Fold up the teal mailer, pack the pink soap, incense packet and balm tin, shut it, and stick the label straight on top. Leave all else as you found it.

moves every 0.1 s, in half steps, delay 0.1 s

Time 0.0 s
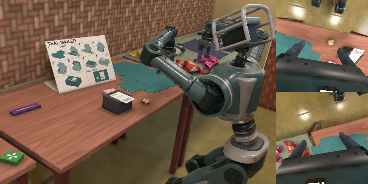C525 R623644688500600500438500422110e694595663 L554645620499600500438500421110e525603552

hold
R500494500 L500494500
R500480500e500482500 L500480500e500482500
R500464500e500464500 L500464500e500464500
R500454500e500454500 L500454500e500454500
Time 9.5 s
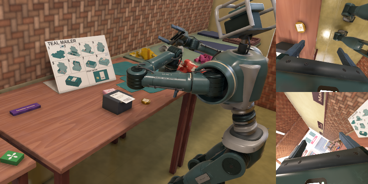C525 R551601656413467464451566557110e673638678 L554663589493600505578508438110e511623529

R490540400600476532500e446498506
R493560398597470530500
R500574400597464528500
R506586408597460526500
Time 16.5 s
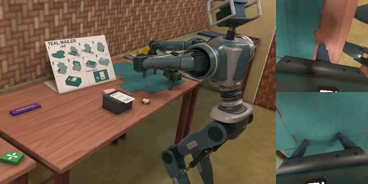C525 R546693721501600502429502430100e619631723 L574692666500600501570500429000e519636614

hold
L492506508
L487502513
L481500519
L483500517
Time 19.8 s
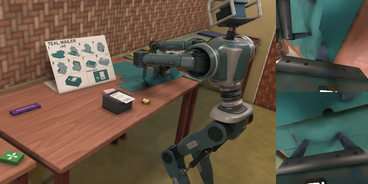C525 R546693721501600502428502430100e619631723 L547684693458580543556560443000e519630616

hold
L504494494488504495500
L507466484478512493500
L512448465470526491500
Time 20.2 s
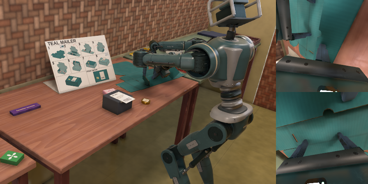C525 R546693721501600502428502430100e619631723 L548684692460582541556557441000e518629616

L515444443462540492500
L518456415458554494500
L515476393458562494500
L495504388461568488500
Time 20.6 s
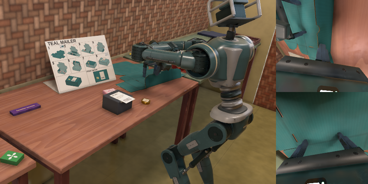C525 R546693721501600502428502430100e619631723 L551673681473592528539537415000e515619610

L473526397465570482500
L460552420475570479500
L455566444483570481500
L453552474493564486500
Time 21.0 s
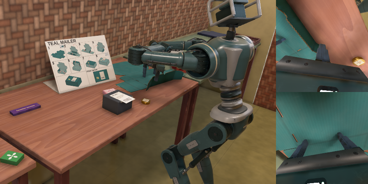C525 R546693721501600502428502430100e619631723 L547677659494599514493513401000e511619588

L450524500504560492500
L445500528514560493500
L444490549520558491500
L459486568524548489500e499498512
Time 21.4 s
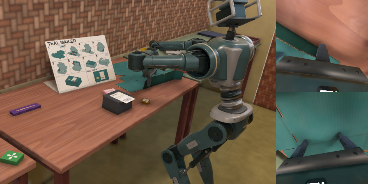C525 R546693721501600502428502430100e619631723 L537684658507599515451517414000e512622578

L484486579525534487500
L516486579521518487500
L541490572515506487500
L554496552510502492500
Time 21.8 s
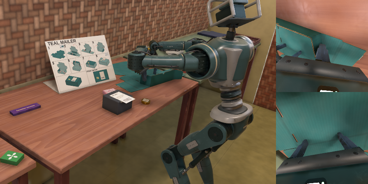C525 R546693721501600502428502430100e619632723 L533680673521594528433535434000e511623584

L560502533506500496500
L559508513
L548508500
L518486493
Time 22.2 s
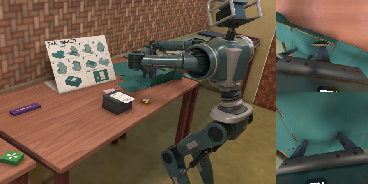C525 R546693721501600502428502430100e619632723 L545680680525591532434540436000e512625591

L482458491
L448434496496500500500
L424430505490500504500
L404454510484502509500
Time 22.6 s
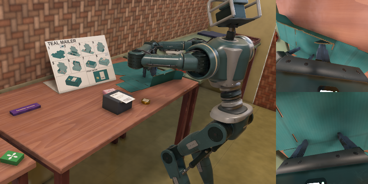C525 R546693721501600502428502430100e619632723 L544672679525592532434540436000e511621589

Re510514504 L392486511480502511500e503474532
L384516505477500515500
L382536501477500517500
L384550509477500519500
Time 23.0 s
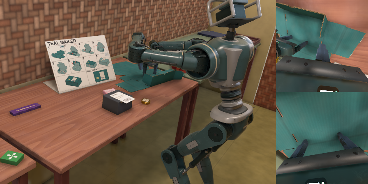C525 R546693721501600502428502430100e619631723 L522666680517597519431525432000e512616595

L391560521479500521500
L409570526481500519500
L429578523485500515500
L461576516492500510500
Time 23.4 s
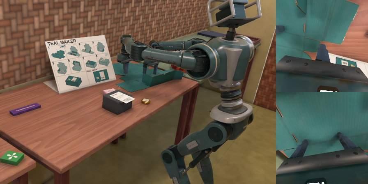C525 R546693721501600502428502430100e619631723 L499678683504600503429506430000e515618609

L488566511
L498548506
L498530504
L500516502
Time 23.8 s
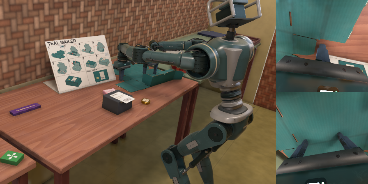C525 R546693721501600502428502430100e619631723 L494690685500600500429500429000e517624615

L500512502
hold
hold
L502506510
L505500518
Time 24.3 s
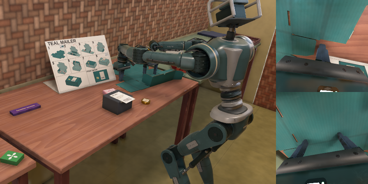C525 R546693721501600502428502430100e619631723 L494691685499600501429500429000e517625615

L509500524
L511500518
L506496510
L506490508500502498500
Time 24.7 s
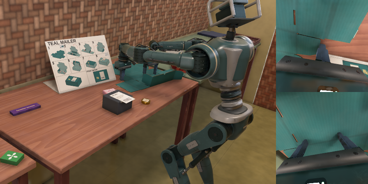C525 R546693721501600502428502430100e619631723 L496691688499600500429500429000e519625618

L509476512504502494500
L513462515511502487500
L523450527519500481500
L536446538525500473500
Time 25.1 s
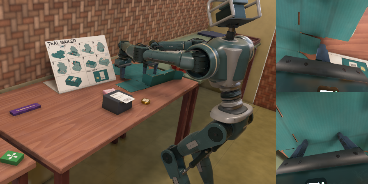C525 R546693721501600502428502430100e619631723 L496685689503600503429504430000e518623617

L555456558533502467500
L565474569536502462500
L565504569534500464500
L559530561531500469500
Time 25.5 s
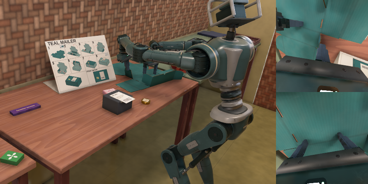C525 R546693721501600502428502430100e619632723 L506674699524594524433534434000e517623615

L544548548521498477500
L532562535511498485500
L525554527
L517546515502500498510
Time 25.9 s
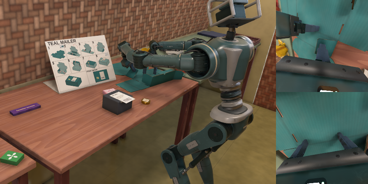C525 R546693721501600502428502430100e619631723 L517681709540583539441556442000e519632617

L516518501500500502500
L519490487500500506525e483486471
L529474475498498510500e474470455
R502524500 L539476466497496514524e476474449
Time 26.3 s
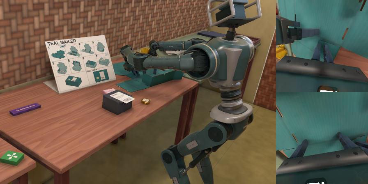C525 R546693721501600502428502430100e619631723 L521684710539583540440556442016e519634615

R502500500 L535482472495496516500e482472465
R508472500496498504460 L523490485493498516540e491472488
R528436507496500506460 L518494497491500518540e501478512
R553412514498500510460 L518496503489498521540e505476522
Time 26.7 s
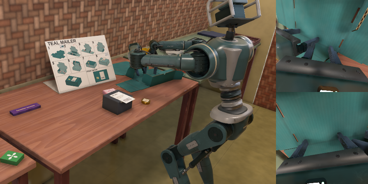C525 R547691721501600501429502430095e621631725 L528681704528588538436546439049e515628608

R577418519498500510460 L520502507485498525540
R591434516498500508460 L522506509479498529533
R600444502500500508460 L526510509477496533500
R607456481500500506460 L526518507477496533500
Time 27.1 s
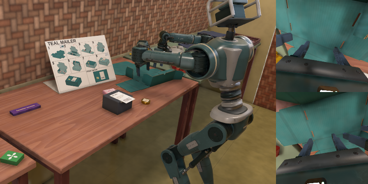C525 R561675724494600500429496430059e638624736 L532681705511595528430527434085e517622615

R606468463500500504460 L524528503481498529500
R596480454500500500460 L516536501485498521500
R576490457 L510536500491500512500
R555498466 L504532500496500504500
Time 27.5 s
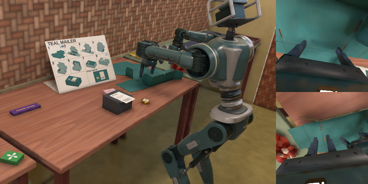C525 R583667717490599501429493430023e658622742 L537686706490598514429502430100e523619627

R531500479498500500500 L500530500
R512500491 L500526498
L492526492
L485526485
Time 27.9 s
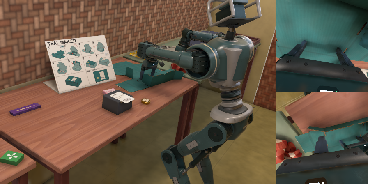C525 R591666712489599501429493430000e663622743 L537690706488598513429501430100e524621628

L477526477
L471526471
L473526473
hold
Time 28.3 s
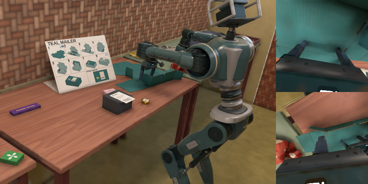C525 R591666713489599500429493430000e664623743 L536690705488598514428501430098e523621626

hold
L485526487
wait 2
R496502500
R494502500
hold
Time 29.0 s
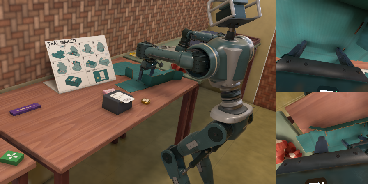C525 R591666713490599500429493430000e663623743 L535690704488598514428501430099e522621625

hold
hold
R521514481498500498500 L488526491
R545530466496500498500 L492526492
R549558472496502498500 L496528496
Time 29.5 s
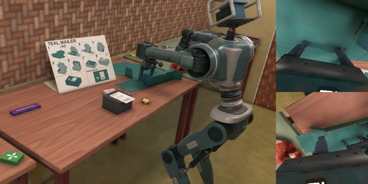C525 R592667711490599500429493430000e664623743 L535690704488598514428501430099e522621625

R534580488 L498528498
R509582514498500500500 L498530500
R486568537496500502500
R469534559490500508500
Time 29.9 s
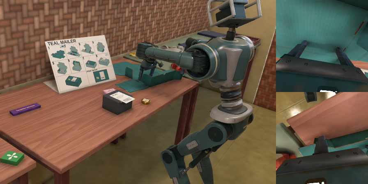C525 R599682708490600498429492430000e672630742 L535690704488598513428501430099e523621626

R457504572487500515500
R437490563481500521500
R420488540477498525500
R414488504479498523500
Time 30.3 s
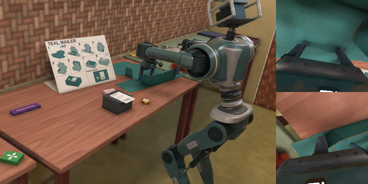C525 R591685720481597488430478432000e674632742 L535690704488598513428501430099e523621626

R419490472485500517500
R438494447490500510500
R461498438494500506500
R483504439
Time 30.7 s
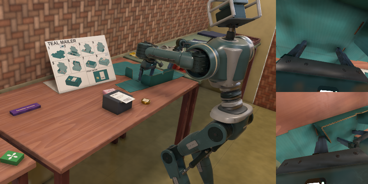C525 R575683716469592477434462435000e665635741 L535690704488598513428501430099e523621626

R498506448
R505486482
R505458520
R502434554500500496500e506458510
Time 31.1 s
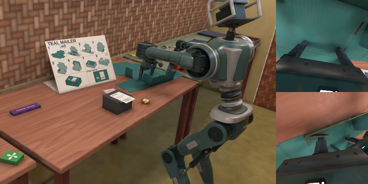C525 R574682706468592476435460435000e663636741 L535690704488598513428501430099e523621626

R501428572504500492500
R500450588509500486500
R500484600511500479500
R501516610513500475500
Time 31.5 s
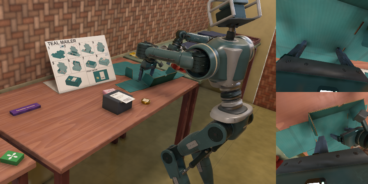C525 R574668720473594479433466434000e662628742 L535690704488598513428501430099e523621626

R499536620517498475500
R489552619519500477500
R477564611519500479500
R470572591519500481500
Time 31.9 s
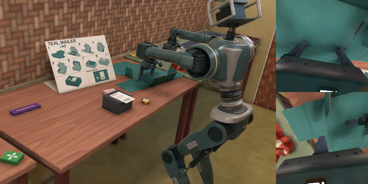C525 R574674743490599489429485431000e654625741 L535690704488598513428501430099e523621626

R471578573515500485500
R480576543510500492500
R491568516
R496550504
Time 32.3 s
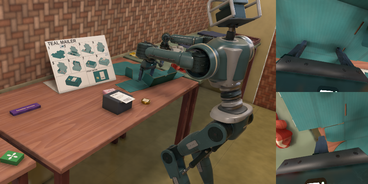C525 R570688758501600499428499430000e640628737 L535690704488598513428501430099e523621626

R496532502
R496516502
hold
hold
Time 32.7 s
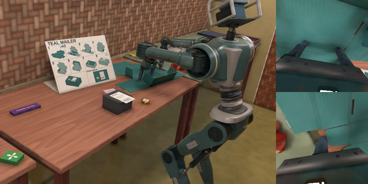C525 R570694758500600500428500430000e640631736 L535690704488598513428501430099e523621626

R498508496
R498504492
R493504486
R489504486
R490498492
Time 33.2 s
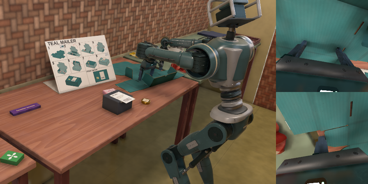C525 R569694757501600500428500430000e640631736 L535690704488598513428501430099e523621626

R490490494
R488476493494500506500
R483462487489500513500
R473448477481498519500
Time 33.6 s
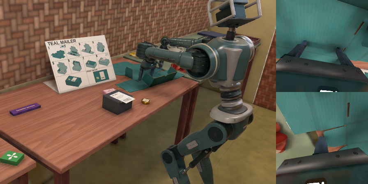C525 R569691756500600500428500431000e640630737 L535690704488598513428501430099e523621626

R460442464473498527500
R442452447467498533500
R431472437464498538500
R431502437464498536500
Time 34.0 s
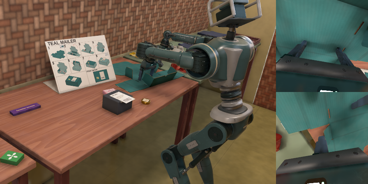C525 R562679750482597483430475433000e643628738 L535690704488598513428501430099e523621626

R439528443467500529500
R452546456477500521500
R465558470487500513500
R471552479
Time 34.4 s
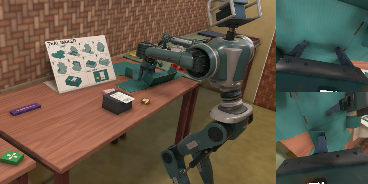C525 R550682738462585463439447441000e641637735 L535690704488598513428501430099e523621626

R481548487498500502500
R492532494
R498516500
hold
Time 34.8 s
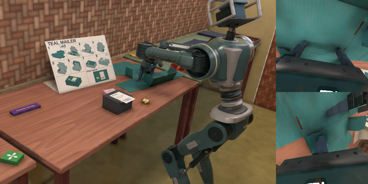C525 R546690734459582460441443443000e639641733 L535690704488598513428501430099e523621626

hold
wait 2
R500506506
hold
R498506506
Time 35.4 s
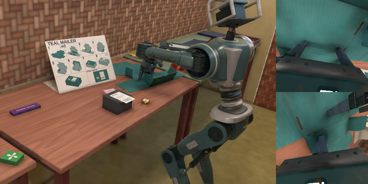C525 R546691734459582460441443443000e639642733 L535690704488598513428501430099e523621626

R498506504498500500500
hold
R498504502500500500520
R498494500502506492500
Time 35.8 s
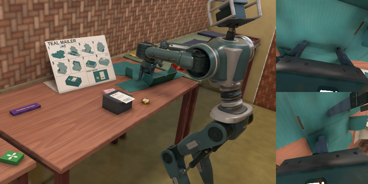C525 R546691735459582460441443443000e639642733 L535690704488598513428501430099e523621626

R500476500505514480540
R500458500509528468540
R500446500508542460540
R502440504508556460540
